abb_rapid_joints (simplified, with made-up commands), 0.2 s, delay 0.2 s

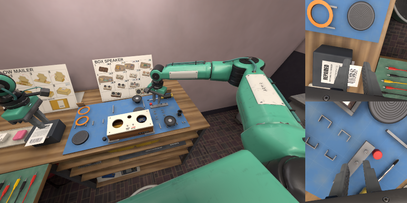R joints 95 41 -105 96 93 -78 -79, 617 -215 75, -1 1 -100, 74 68 0, 24. L joints 93 63 -85 110 -86 97 -48, 538 342 181, -1 0 -100, -100 8 1, 22. Torso joints 578. Base. Camera 133 -26 573, 68 -23 -70, -32 -95 0
T_ROB_R: MoveAbsJ [94.8,41.0,-104.6,95.7,93.0,-77.9,-78.9], v10, fine, tool0;
T_ROB_R: g_MoveTo 24.3;
T_ROB_L: MoveAbsJ [92.8,62.9,-85.4,109.6,-86.1,96.5,-47.6], v10, fine, tool0;
T_ROB_L: g_MoveTo 21.8;
Set_torso [578.0];
Set_base [0.0,0.0,0.0];

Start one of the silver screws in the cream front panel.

T_ROB_R: MoveAbsJ [93.7,41.5,-104.9,94.6,91.8,-76.9,-78.1], v30, fine, tool0;
